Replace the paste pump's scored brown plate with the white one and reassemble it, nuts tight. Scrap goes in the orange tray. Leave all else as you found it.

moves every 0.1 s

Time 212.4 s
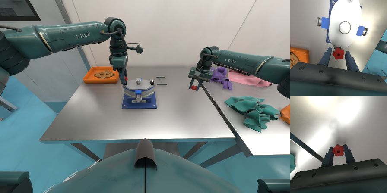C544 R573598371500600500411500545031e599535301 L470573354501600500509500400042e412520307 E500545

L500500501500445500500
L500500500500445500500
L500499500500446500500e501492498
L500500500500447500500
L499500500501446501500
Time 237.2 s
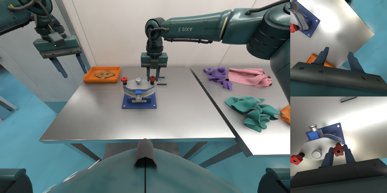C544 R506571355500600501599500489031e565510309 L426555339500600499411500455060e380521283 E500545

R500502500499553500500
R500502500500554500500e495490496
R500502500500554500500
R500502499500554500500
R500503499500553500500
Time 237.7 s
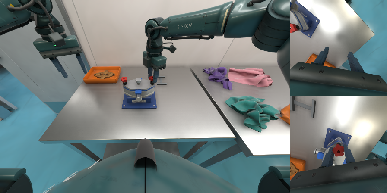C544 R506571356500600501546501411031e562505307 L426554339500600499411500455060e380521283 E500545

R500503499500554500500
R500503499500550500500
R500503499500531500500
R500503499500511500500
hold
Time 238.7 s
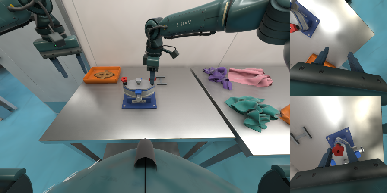C544 R506570355501600501493501400042e560502306 L426555339500600499411500455060e380521283 E500545

R500500501500448501500
R500500501500446501500
R500500501500446500500
R500500500500447500500
R500500500501446500500
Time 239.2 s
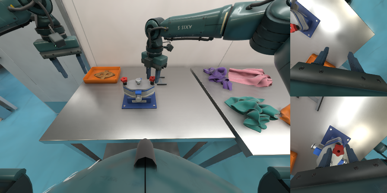C544 R506571355500600500579500439042e564508308 L426555339500600499411500455060e380521283 E500545

R500500500501446500500
R499500500500446500500
R500500500500446500500
R500500501500446500500e502505501
R500500500500446500500
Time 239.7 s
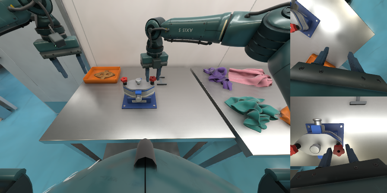C544 R506571355500600501594500534042e565512310 L426555339500600499411500455060e380521283 E500545

R499500500500446500500
R500500500500447500500
R500500500500447500500
R500500499500446500500
R500500500500446501500
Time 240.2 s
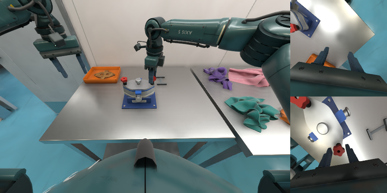C544 R506570355500600501523499597042e566516311 L426555339500600499411500455060e380521283 E500545

R500501500500446500500
R500500500500447500500
R500500499500447500500
R501500500500446500500e501502500
R500500500500449500460
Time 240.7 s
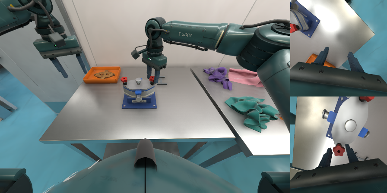C544 R506570355500600500430500572042e567519312 L426555339500600499411500455060e380521283 E500545

R500500500500469500460
R500501500500492500460
R500501500500520500467
R500501500500542500500
R500502500500553500500
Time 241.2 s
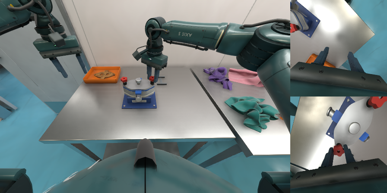C544 R506570355500600500432500574031e567519312 L426555339500600499411500455060e380521283 E500545

R500502500500555500500
R500502500500554500500
R500502500500554500500e498491498
R500502500500553500500
R500502500500553500500
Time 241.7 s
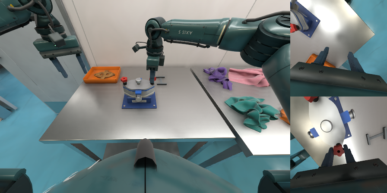C544 R506570355500600501526499597031e566515311 L426555339500600500411500455060e380521283 E500545

R500502500500554500500
R500502500499554500500
R500502500499554500500
R500502500500554500500
R500502499500554500500e497490497
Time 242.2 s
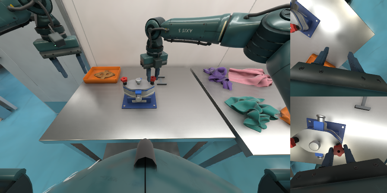C544 R506570356500600501595500530031e565512310 L426555339500600499411500455060e380521283 E500545

R500502499499554500500
R500502499499553500500
R500502499500554500500
R500502499499554500500
R500502499499554500500e495490496
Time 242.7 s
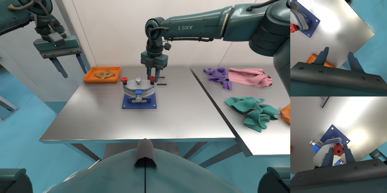C544 R506570356500600501577500436031e564508308 L426555339500600499411500455060e380521283 E500545

R499502499500553500500
R499502499500554500500
R499502499499554500500
R499502499499550500500
R499502499500532500500
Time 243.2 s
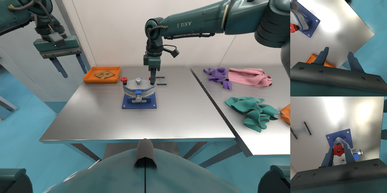C544 R506571356501600501490501401031e561503306 L426555339500600500411500455060e380521283 E500545

hold
hold
hold
R499501499500500500511
R499501499500496500500
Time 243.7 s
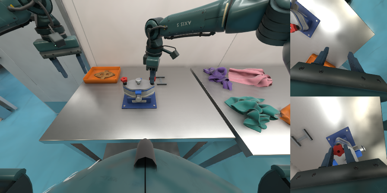C544 R506571355501600501479501402032e560502306 L426555339500600499411500455060e380521283 E500545

R500500500500477501500
R500499500500457501500
R500500501500448500500
R500500501500447500500
R500500501500446500500 L500500500
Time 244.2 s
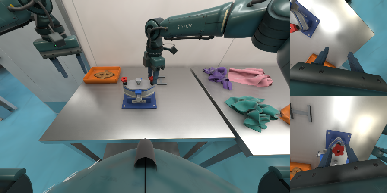C544 R506571355500600501549501413042e563506308 L426555339500600499411500455060e380521283 E500545

R500500500500445500500e503506502
R500500500500446500500
R500500500501446500500
R500500500501446500500
R500500500500445500500
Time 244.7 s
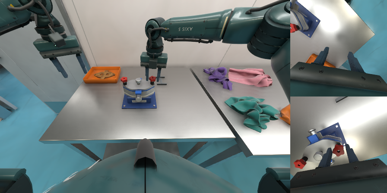C544 R506571355500600501600500495042e565510309 L426555339500600499411500455060e380521283 E500545

R500500500500446500500
R500500500500446500500
R500500500500446500500
R499500501500447500500
R499500500500446500500
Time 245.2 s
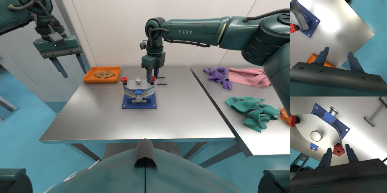C544 R506571355500600500558499581042e566515311 L426555339500600499411500455060e380521283 E500545

R500500500500446500500
R500501499500445500500e501504501
R500500500500446500500
R500500500500446500500
R500500500500446501500
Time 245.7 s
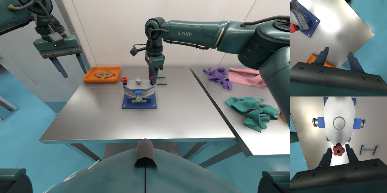C544 R506571355500600500462500593042e567518311 L426555339500600499411500455060e380521283 E500545

R501500500500446500500
R500500500500450500460
R500501500500468500460
R500501499500492500462
R500501500500520500500
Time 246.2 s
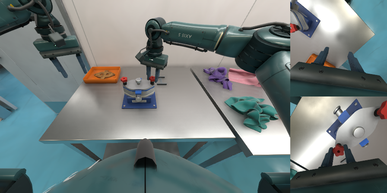C544 R506571355500600500412500548032e567521312 L426555339500600499411500455060e380521283 E500545

R500501500500543500500e500493498
R500501500500553500500
R500501500500554500500
R500501500500554500500
R500501500500554500500
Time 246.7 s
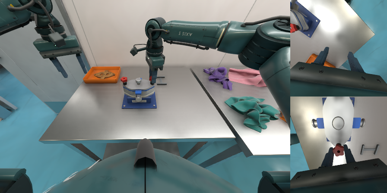C544 R506571355500600501485499599031e567518311 L426555339500600499411500455060e380521283 E500545

R500501500500554500500
R500501500499554500500e498492498
R500501500499554500500
R500501500500554500500
R500501500499554500500
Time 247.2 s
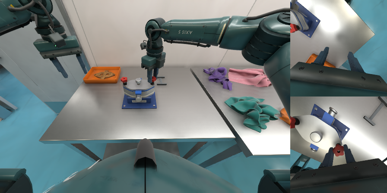C544 R506571356500600501575499566031e566514310 L426555339500600500411500455060e380521283 E500545

R500501500499554500500
R500501500500555500500e497491497
R500501499500554500500
R500501499499555500500
R500501499499554500500
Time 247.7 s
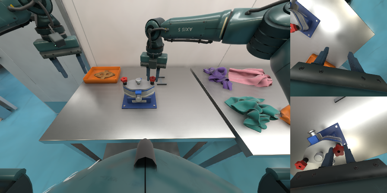C544 R506571356500600501596500472031e564510309 L426555339500600499411500455060e380521283 E500545

R500501499500554500500
R500501499500554500500e495490496
R500502499500554500500
R499502499500554500500
R499502499500554500500
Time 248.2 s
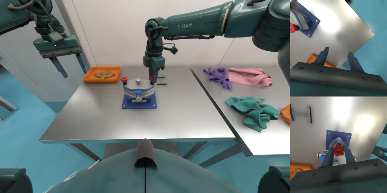C544 R506571356500600501528501404031e562505307 L426554339500600499411500455060e380520283 E500545

R499502499500551500500
R499502499500532500500
hold
hold
R499502499500500500500
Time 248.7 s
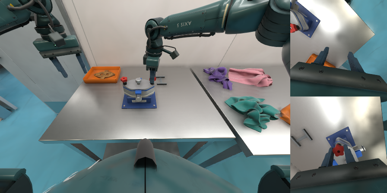C544 R506571355500600501480501402031e561503306 L426554339500600499411500455060e380520283 E500545

hold
hold
R499501499500499500511
R499500499500495500500
R500500500500477500500
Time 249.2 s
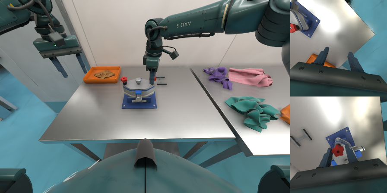C544 R506571355501600501480501402040e561503306 L426554339500600499411500455060e380520283 E500545

R501499501500458501500
R500500501500447501500
R500500501500446500500e504507503
R500500500500446500500
R500499500501446500500
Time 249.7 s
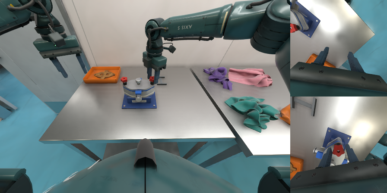C544 R506571355500600500566500425042e563507308 L426555339500600500411500455060e380521283 E500545

R500500501501446500500
R500500501500446500500
R500500501500446500500
R500500500500446500500
R499500500500446500500
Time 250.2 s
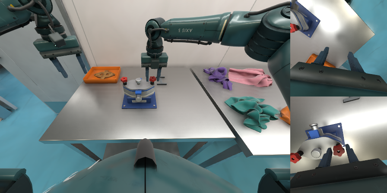C544 R506571355500600501599500515042e565512310 L426555339500600499411500455060e380521283 E500545

R500500500500446500500
R500500500500446501500
R500500499500446500500e502504501
R500500500501446500500
R499500500501445500500
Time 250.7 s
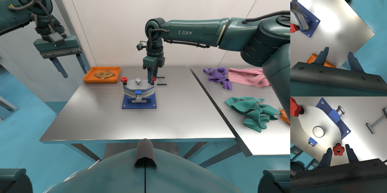C544 R506571355500600501540499592042e566516311 L426555339500600500411500455060e380521283 E500545

R500501500500446500500
R500500500500446500500
R500500500500445500500
R500500499500446500500
R500500500500446500500
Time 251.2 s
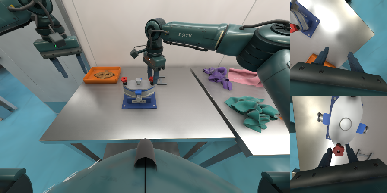C544 R506571355500600501444500583042e567520312 L426555339500600499411500455060e380521283 E500545

R500500500500450500460
R500501500500468500460
R501501500500491500463
R500501501500520500500e499495499
R500501501500543500500
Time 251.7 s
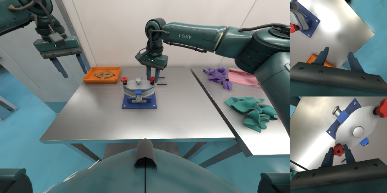C544 R506571355500600500418500557031e567521312 L426555339500600500411500455060e380521283 E500545

R500501501500553500500
R500502501500555500500
R500501500500554500500
R500501500499555500500e498492498
R500501500499555500500
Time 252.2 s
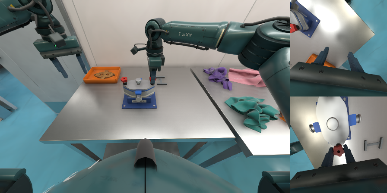C544 R506571355500600501503499600031e567517311 L426555339500600499411500455060e380521283 E500545

R500502500499555500500
R500502500499554500500
R500502500499554500500
R500502500499554500500
R500502499499554500500e498492497
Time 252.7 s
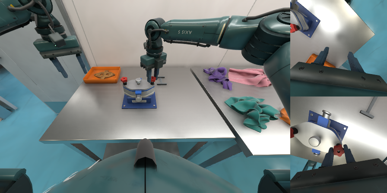C544 R506571356500600501587499550031e566514310 L426555339500600500411500455060e380521283 E500545

R500502499499554501500
R500502499499554501500
R500502499499554500500
R500502499500554500500
R500502499500555501500e497489496
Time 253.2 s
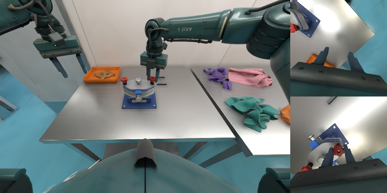C544 R506571356501600501593500463031e564510309 L426555339500600499411500455060e380521283 E500545

R500502499500555501500
R499502499500554500500
R499502499500554500500
R499502499500554500500
R499502499500550500500
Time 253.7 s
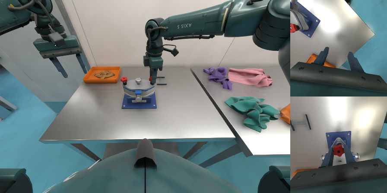C544 R506571356500600501508501400031e562504307 L426555339500600499411500455060e380521283 E500545

R499502499500532500500
hold
hold
hold
R499501499500500500511
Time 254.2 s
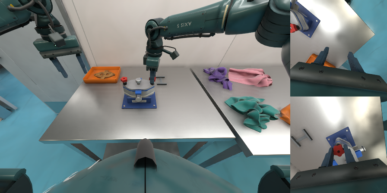C544 R506571355500600501479501402031e561503306 L426555339500600499411500455060e380521283 E500545

R499501499500496500500
R499500500500477500500
R500499501500457501500
R500500500500447501500
R500500500500445500500
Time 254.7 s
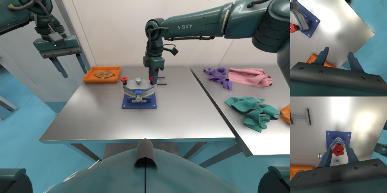C544 R506571355500600500541501409042e563506307 L426555339500600499411500455060e380521283 E500545

R500500500500446500500
R500500501501446500500
R500500501501446500500
R499500500500446500500e502506502
R500500500500446500500
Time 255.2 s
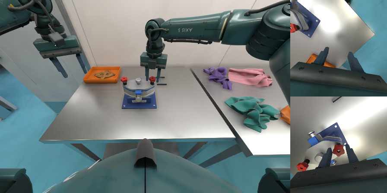C544 R506571355500600501599500486042e565511309 L426555339500600499411500455060e380521283 E500545

R500500500500447500500
R500500500500447500500
R500500500500446500500
R500500500500445500500
R500500500500445500500
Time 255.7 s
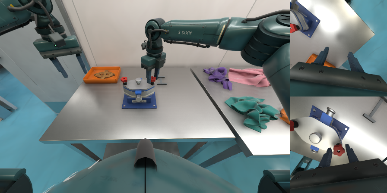C544 R506571355500600500565499576042e566515311 L426555339500600499411500455060e380521283 E500545

R500500500500446501500
R499500500500446501500
R500500500501446500500e501503501
R500500500501447500500
R500500500500446500500
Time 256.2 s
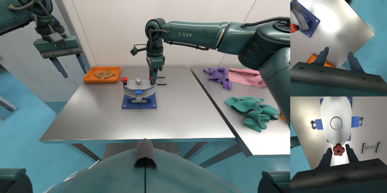C544 R506571355500600501471499596042e567518311 L426555339500600500411500455060e380521283 E500545

R500501500500446500500
R500500500500446500500
R501500499500449500460
R500501500500468500460
R500501500500492500462
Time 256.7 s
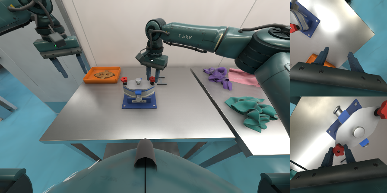C544 R506571355500600500412500548032e567521312 L426555339500600499411500455060e380521283 E500545

R500501500500520500500
R500501500500542500500e500493498
R500501500500553500500
R500501500500554500500
R500501500499554500500
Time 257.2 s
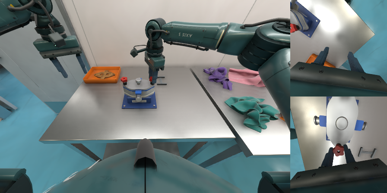C544 R506571355500600501474499596031e567519312 L426555339500600499411500455060e380521283 E500545

R500501500499555500500
R500501500499555500500
R500501500499555500500e498492498
R500501500499554500500
R500501500499554500500
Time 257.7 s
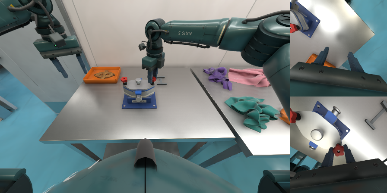C544 R506571356500600501568499574031e566515311 L426555339500600500411500455060e380521283 E500545

R500501500499554500500
R500501500499554501500
R500501500499555501500
R500501500499555501500e497491497
R500501499499554501500
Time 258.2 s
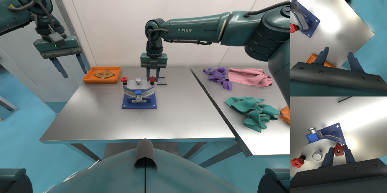C544 R506571356501600501598500482031e565511310 L426555339500600499411500455060e380521283 E500545

R500501499500554501500
R500501499500554501500
R500502499500554500500
R500502499500554500500
R499502499500554500500
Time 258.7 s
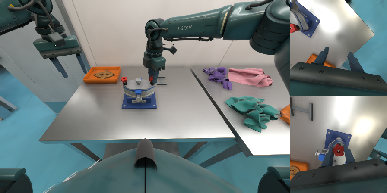C544 R506571356501600501537500407031e563507308 L426555339500600499411500455060e380521283 E500545

R499502499500554500500e494489495
R499502499500550500500
R499502499500532500500
hold
hold
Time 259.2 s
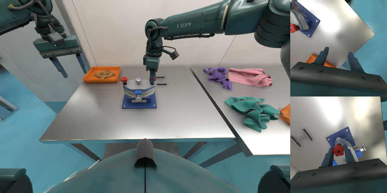C544 R506571355500600501479501402031e561503306 L426554339500600499411500455060e380521283 E500545

hold
R499501499500500500511
R499501499500496500500
R500500500500478500500
R501499501500459501500
